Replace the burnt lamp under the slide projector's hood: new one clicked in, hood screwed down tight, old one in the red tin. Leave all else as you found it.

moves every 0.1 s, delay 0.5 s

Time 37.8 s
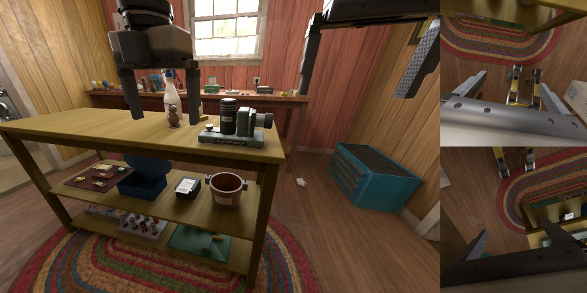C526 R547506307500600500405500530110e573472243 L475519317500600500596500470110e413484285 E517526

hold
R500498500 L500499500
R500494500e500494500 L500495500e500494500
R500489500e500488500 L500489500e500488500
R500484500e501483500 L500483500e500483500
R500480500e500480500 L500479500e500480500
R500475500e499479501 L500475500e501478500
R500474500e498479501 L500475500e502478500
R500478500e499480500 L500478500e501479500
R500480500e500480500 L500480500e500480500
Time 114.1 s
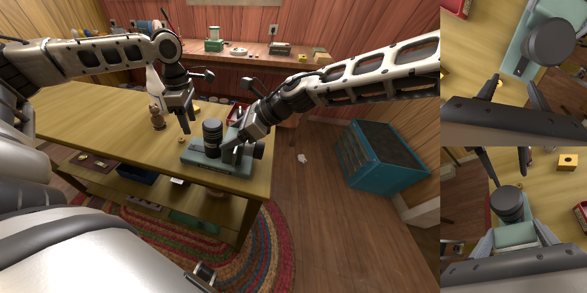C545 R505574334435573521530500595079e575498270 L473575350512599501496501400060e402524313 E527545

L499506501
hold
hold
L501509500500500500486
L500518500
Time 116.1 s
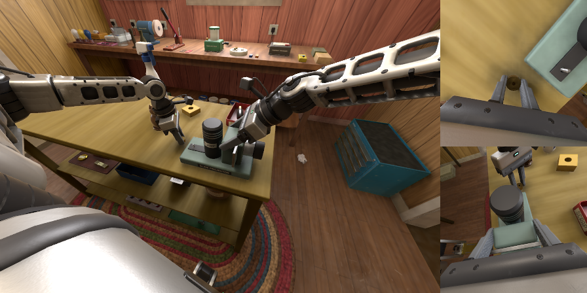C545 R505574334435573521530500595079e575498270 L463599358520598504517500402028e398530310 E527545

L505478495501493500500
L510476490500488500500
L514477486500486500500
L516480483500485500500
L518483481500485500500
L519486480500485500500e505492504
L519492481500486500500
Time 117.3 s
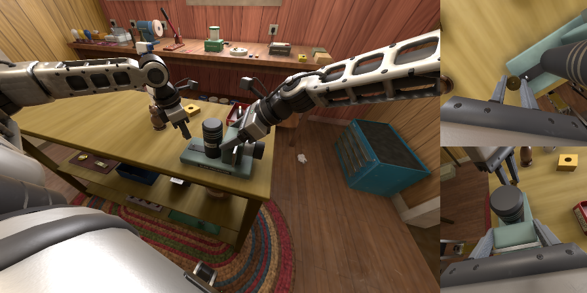C545 R505574334435573521530500595079e575498270 L473582347517598512551501414028e399525310 E527545

hold
L500500500
L500501500
L500504501
L499508501
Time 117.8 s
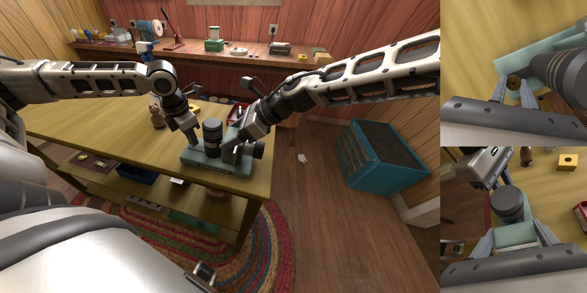C545 R505574334435573521530500595079e575498270 L477585343516598513561501421028e401526312 E527545

L499509500
L500508500
L500505501
hold
hold
L500501501500508500500
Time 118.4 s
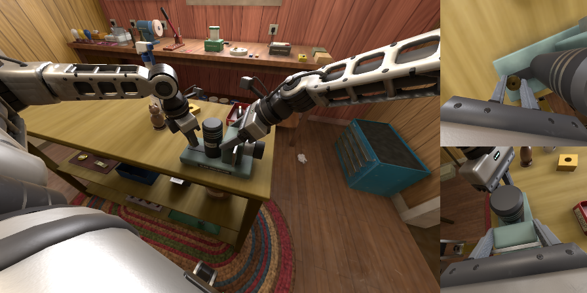C545 R505574334435573521530500595079e575498270 L477588343516598513561500420028e401526312 E527545

L500501501500519500500
L500501501500534500500
L500501500500547500500
L500501500500552500500e506498505
L500501500500553500500
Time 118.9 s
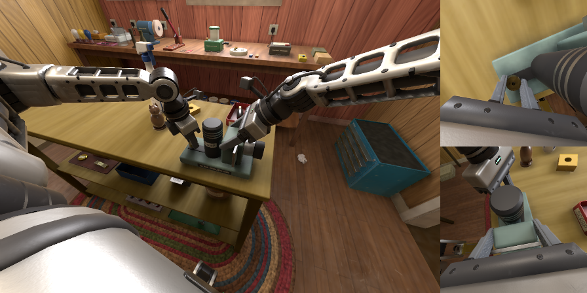C545 R505574334435573521530500595079e575498270 L477589343517598512557500418028e401527312 E527545

L500501500500554500500
L500501500500554500500
L500501500500554500500e515498512
L500501500500551500500
L500501501500540500500
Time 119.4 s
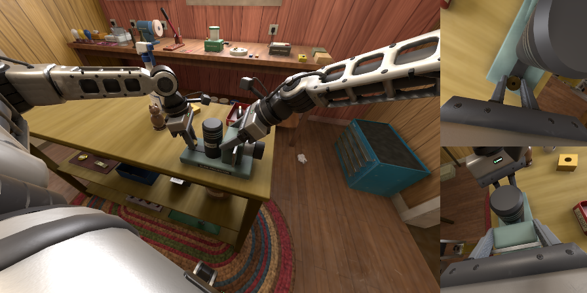C545 R505574334435573521530500595079e575498270 L477589342520598493468500405028e402527313 E527545

L500501501500525500510
L500501501500505500500
L501501501500486500500e496497497
L501501501500467500500
L501501501500454500500
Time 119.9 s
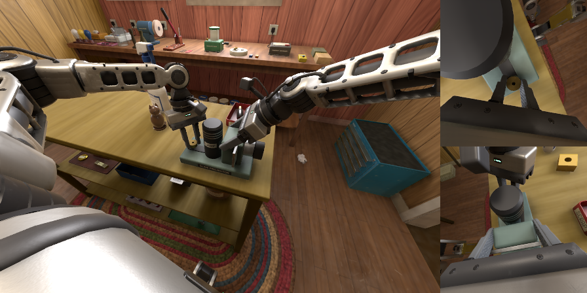C545 R505574334435573521530500595079e575498270 L477589342508598481409500458028e409527319 E527545

L501501502500448500500
L501500501500446500500
L500499501500446500500e489500490
L500500501500447500500
L500500501500447500500
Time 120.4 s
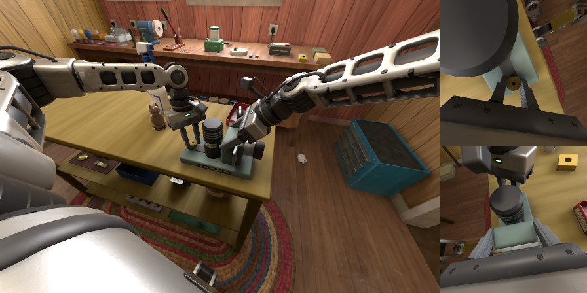C545 R505574334435573521530500595079e575498270 L477589342515598485429500429038e406527317 E527545

L500500500500449500500
L500500500500460500500e501496500
L500500500500475500489
L500499500500496500500
L500500500499515500500
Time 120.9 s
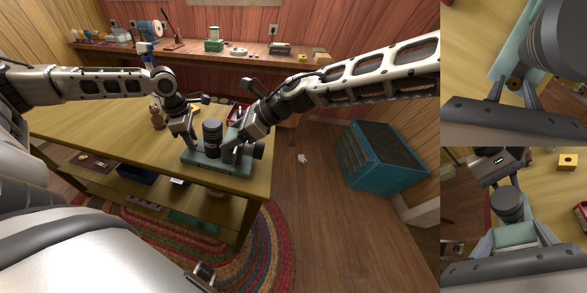C545 R505574334435573521530500595079e575498270 L477589343520598505522500402038e401528312 E527545

L500500500499533500500
L500500500500546500500
L500500500500552500500
L500500500500553500500
L499500500500553500500e512496510
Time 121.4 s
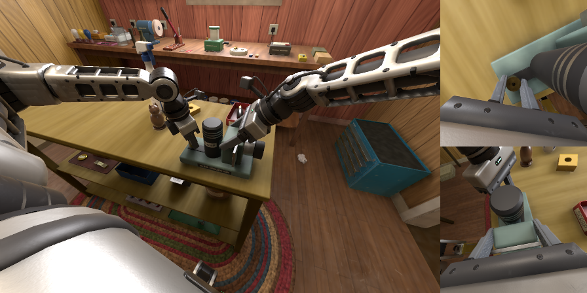C545 R505573334435573521530500595079e575498270 L478589343518598510549500413028e401526312 E527545

L499500500500553500500
L499500501500553500500
L499500501500551500500
L499500501501540500500
L500500502501525500509
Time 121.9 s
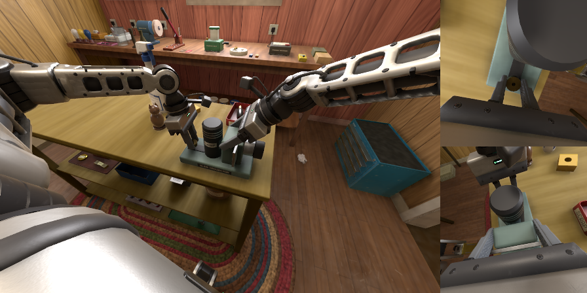C545 R505574334435573521530500595079e575498270 L478589342519598491459500409028e403527314 E527545

L500500502500504500500e502497501
L500500502500485500500e496497497
L500500500500467500500
L501500500501454500500
L501500500500448500500
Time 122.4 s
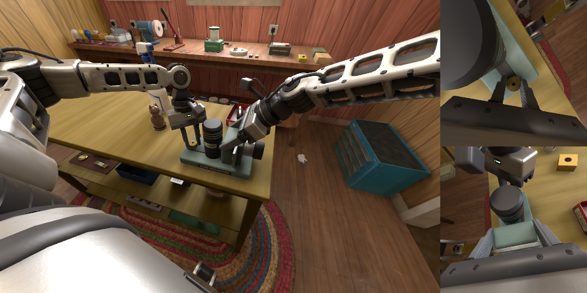C545 R505574334435573521530500595079e575498270 L477590342507598480406500466031e410527319 E527545

L501500501500447500500
L500500501500447500500e489499490
L500500501500447500500
L500500501500446500500
L500500501499449500500
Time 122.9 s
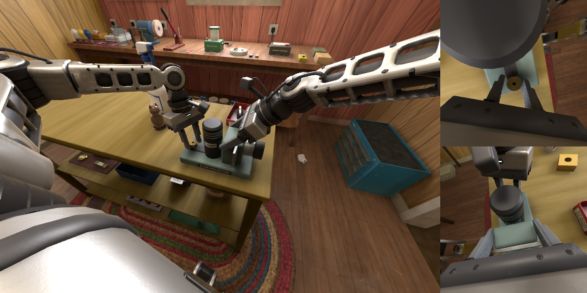C545 R505574334435573521530500595079e575498270 L478589342517598489445500416037e405527315 E527545

L500500501499460500500
L500500500500475500489
L500500500500496500500
L500500500500515500500e500496499
L500500500500533500500
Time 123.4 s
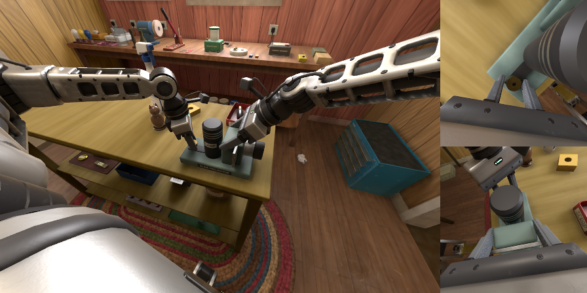C545 R505574334435573521530500595079e575498270 L477589343519598508540500408037e400527312 E527545

L500500500500546500500
L500500500500552500500
L499500500500553500500
L499500500500553500500
L499500500500553500500e512496510
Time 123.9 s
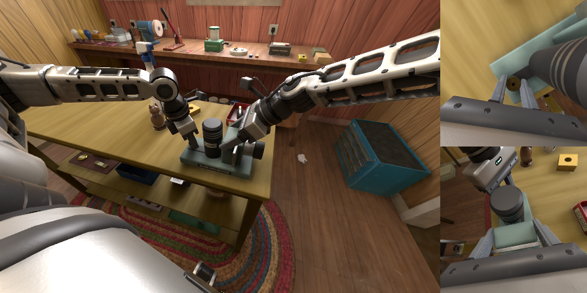C545 R505573334435573521530500595079e575498270 L478589343519598507535500407028e401526312 E527545

L499500501500553500500
L499500501500551500500
L499500501500540500500
L499500502501526500500
L500500502501513500500
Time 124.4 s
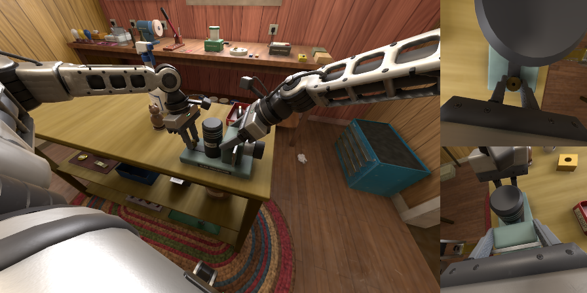C545 R505573334435573521530500595079e575498270 L478589342517598488441500419028e405526315 E527545

hold
hold
L500500502500491500509
L500500502500480500500e494499496
L501500502501465500500
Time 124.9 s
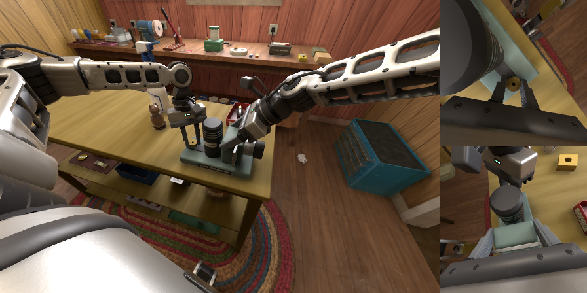C545 R505573334435573521530500595079e575498270 L477589342506598480405500470028e410526320 E527545

L501500501501453500500
L500501501500448500500
L500500501499447500500e487500489
L500500500499446500500
L500500501500446500500
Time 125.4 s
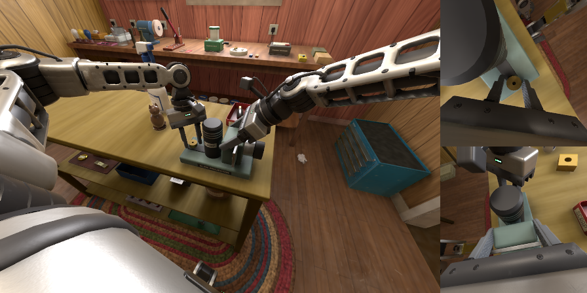C545 R505574334435573521530500595079e575498270 L477589342512598483417500444037e408526318 E527545

L500500501500447500500
L500500501500449500500e499497498
L500500500499460500500
L500500500499476500489
L500500500500496500500
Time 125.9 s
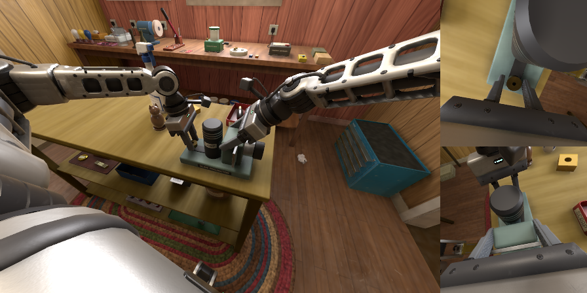C545 R505574334435573521530500595079e575498270 L477590343521598501503500400037e401528312 E527545

L500500500500514500500
L500500500500533500500
L500500500500547500500
L500500500500552500500
L500500500501553500500e508498507
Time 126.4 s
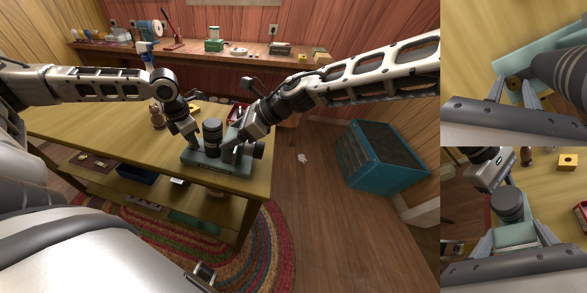C545 R505574334435573521530500595079e575498270 L477589343517598512556500417028e401526312 E527545

L500500500501553500500
L500500500500553500500
L499500500500553500500e514497511
L499500501501551500500
L500500501501540500500
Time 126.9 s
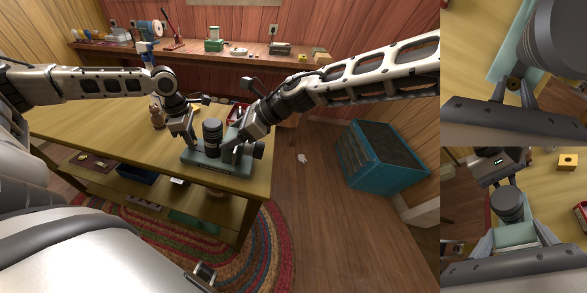C545 R505574334435573521530500595079e575498270 L478589342520598495478500403028e402527313 E527545

L500500501500525500510
L500500501501504500500
L500500501501485500500
L500500500500467500500e489498492
L501500500500454500500
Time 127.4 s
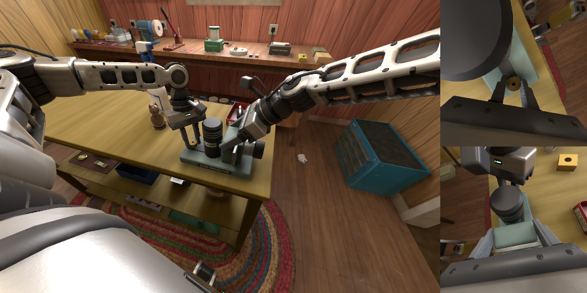C545 R505573334435573521530500595079e575498270 L477589342508598481409500459028e409526319 E527545

L501500501500448500500
L500500501500447500500
L500500501500447500500
L500500501500447500500e491499492
L501500501500447500500
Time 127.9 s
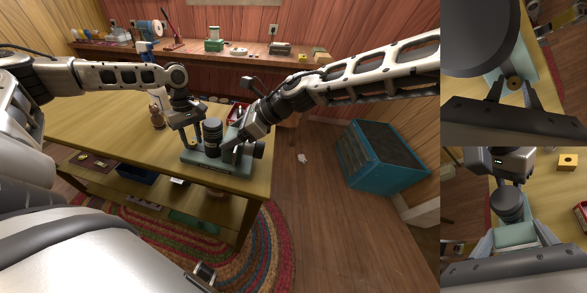C545 R505573334435573521530500595079e575498270 L477589342514598485430500429038e406525317 E527545

L500500501500449499500
L500501500500460499500
L500500500499475500488
L500500500499495500500
L500500500500514500500
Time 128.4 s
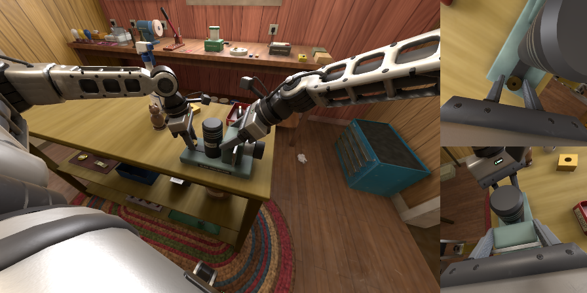C545 R505574334435573521530500595079e575498270 L478589343520598505522500402038e401527312 E527545

L500500500500533500500
L500500500500547500500e502496501
L500500500500552500500
L499500500500553500500
L499500500500553500500
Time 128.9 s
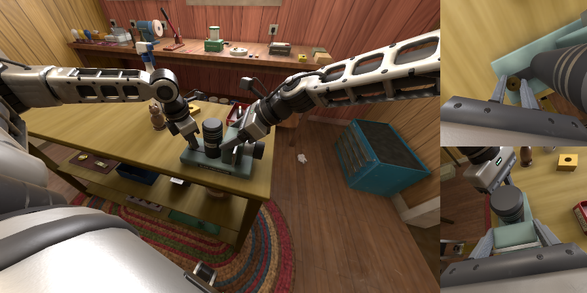C545 R505574334435573521530500595079e575498270 L477589343518598510550500413028e401527312 E527545

L499500500500554500500
L499500501500554500500
L499500501500551500500e516496512
L499500501501539500500
L500500502501524500510
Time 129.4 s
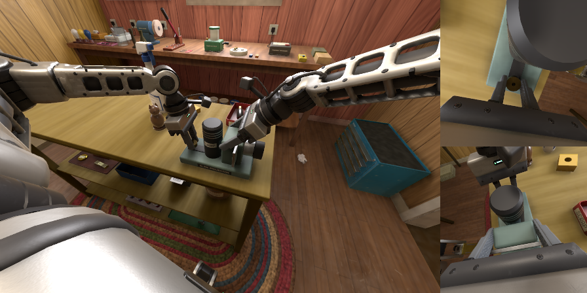C545 R505574334435573521530500595079e575498270 L477589342518598489450500413028e403526314 E527545

L500500502500505500500
L500500501500486500500
L500500500500467500500
L501500500500453500500
L501500501500448500500e485499488
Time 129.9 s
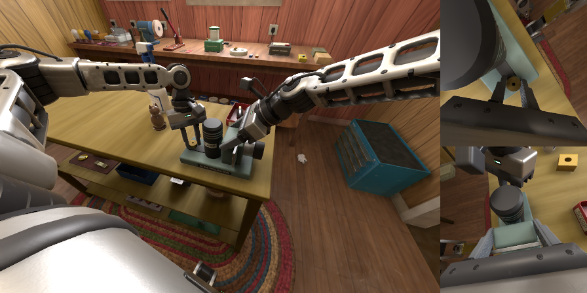C545 R505574334435573521530500595079e575498270 L477590342507598480406500465038e410526319 E527545

L500500501500447500500
L500500501500447500500
L500500501500447500500
L500500501499447500500
L500500500499449500500e498498498
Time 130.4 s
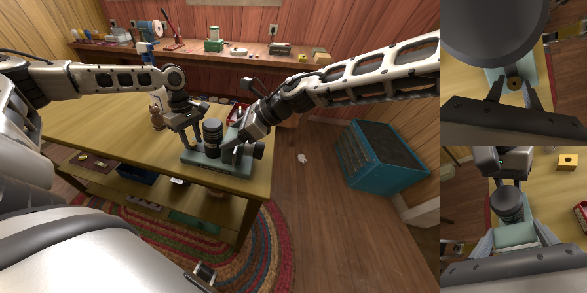C545 R505574334435573521530500595079e575498270 L478590342518598489445500416038e405526315 E527545

L500500500500460500500
L500500501500475500488
L500501500499495500500
L500500500500515500500
L500500500500533500500
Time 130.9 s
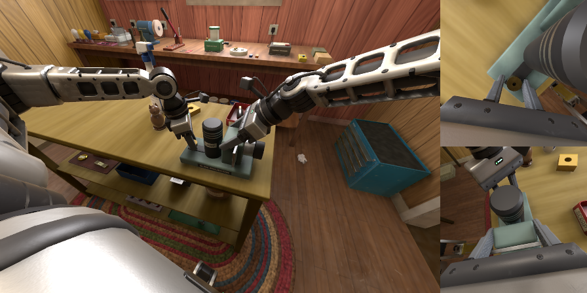C545 R505574334435573521530500595079e575498270 L477590343519598510546500411038e400527312 E527545

L500500500500546500500
L500500500500552500500e505497504
L499500500500554500500
L499500500500554500500
L499500500500553500500
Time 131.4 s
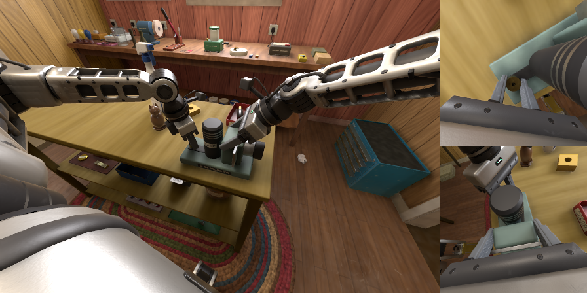C545 R505574334435573521530500595079e575498270 L478590343520598506527500404028e400527312 E527545

L499500501501553500500e515498512
L499500501501551500500
L499500501501540500500
L500500502501527500500
L500500502500514500500
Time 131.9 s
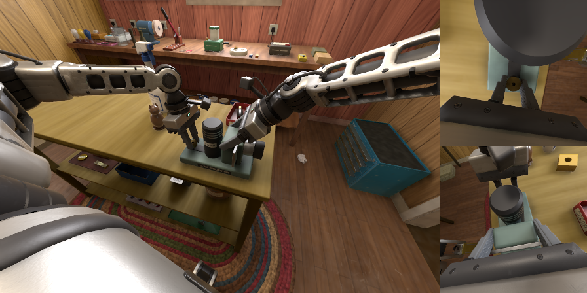C545 R505574334435573521530500595079e575498270 L477589342517598487441500419028e405526315 E527545

hold
hold
L500500502501491500509e496496497
L500500502501480500500
L501500501500465500500
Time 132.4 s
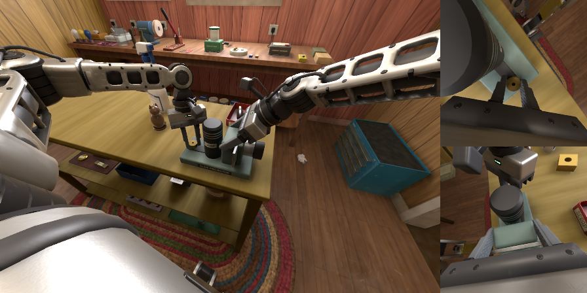C545 R505574334435573521530500595079e575498270 L477590342506598479405500470028e411526320 E527545

L501500500500453500500
L500500501500448500500
L500500501500447500500e487500489
L500500501500447500500
L500500501500447500500
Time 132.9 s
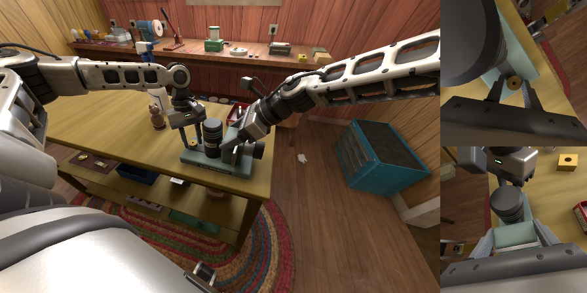C545 R505574334435573521530500595079e575498270 L477589342512598483417500444037e408526318 E527545

L500501501499447500500
L500500501499449500500
L500500500500460500500e501496500
L500500500500475500489
L500500500500496500500
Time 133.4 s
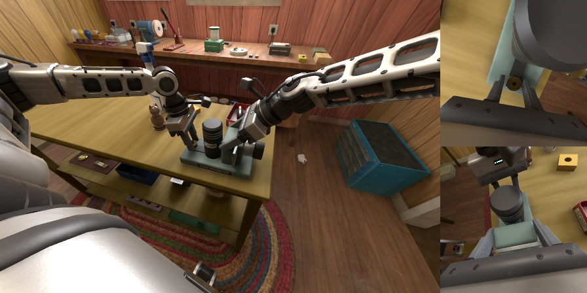C545 R505574334435573521530500595079e575498270 L477590343521598501502500400037e401527312 E527545

L500500500500515500500
L500500500500533500500
L500500500500546500500
L500500500500552500500
L500500500500553500500
